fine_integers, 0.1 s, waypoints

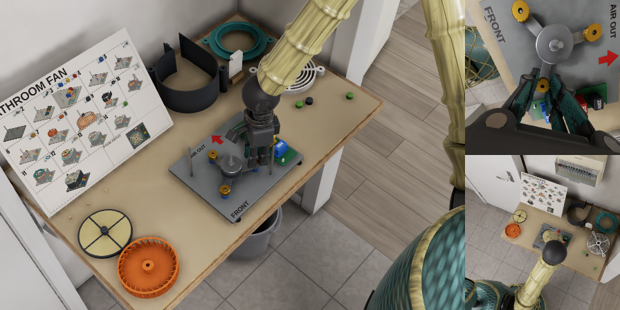R 579 -300 935, 1 0 -100, 68 -74 1, 21. Base. Camera 242 423 2008, 29 -52 -80, -87 -49 0
57857,-30020,93479,29228,11415,182,2091,0,0,0

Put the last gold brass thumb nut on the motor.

58032,-29922,92479,29227,11416,177,19,0,2,-9
